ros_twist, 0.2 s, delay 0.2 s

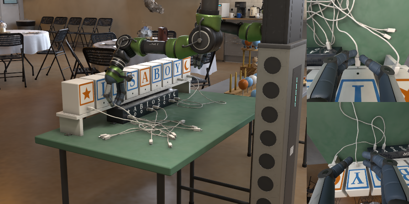R 381 -299 992, 26 1 -97, 0 100 1, 22, tips 0 -20 146, 12 19 146, -12 19 147. L 461 307 912, 5 -1 -100, 12 99 0, 6, tips 0 12 144, 12 -10 146, -12 -12 146. Base. Camera -579 1659 1328, 52 -82 -24, -85 -53 -1

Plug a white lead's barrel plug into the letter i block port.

right_twist: {linear: {x: -0.002, y: 0.000, z: 0.001}, angular: {x: 0.00, y: 0.00, z: 0.00}}
right_gripper: {position: 0.021}
right_thumb: {thumb_x: 0.000, thumb_y: 0.000, thumb_z: 0.000}
right_index: {index_x: 0.000, index_y: 0.000, index_z: 0.000}
right_middle: {middle_x: 0.000, middle_y: 0.000, middle_z: 0.000}
left_twist: {linear: {x: 0.000, y: 0.000, z: 0.000}, angular: {x: 0.00, y: 0.00, z: 0.00}}
left_gripper: {position: 0.000}
left_thumb: {thumb_x: 0.000, thumb_y: 0.000, thumb_z: 0.000}
left_index: {index_x: 0.000, index_y: 0.000, index_z: 0.000}
left_middle: {middle_x: 0.000, middle_y: 0.000, middle_z: 0.000}
cmd_vel: {linear: {x: 0.000, y: 0.000}, angular: {z: 0.00}}
